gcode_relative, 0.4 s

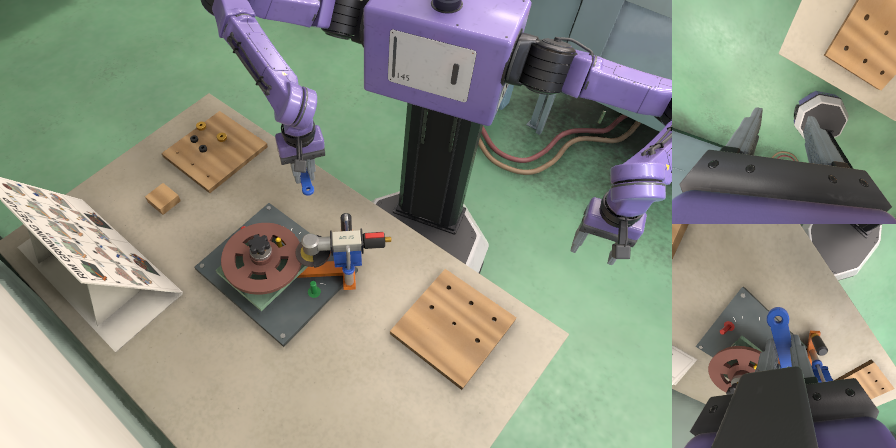R 451 -167 1011, -1 -2 -100, -65 76 -1, 21. L 401 450 1022, 0 0 -100, 1 -100 0, 59. Base. Camera 1121 276 1965, -50 -28 -82, -43 90 -4

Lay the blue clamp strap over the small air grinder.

T1 G91 G1 X48.3 Y87.5 Z23.5 A0.2 B-0.3 C-8.2 S0.0
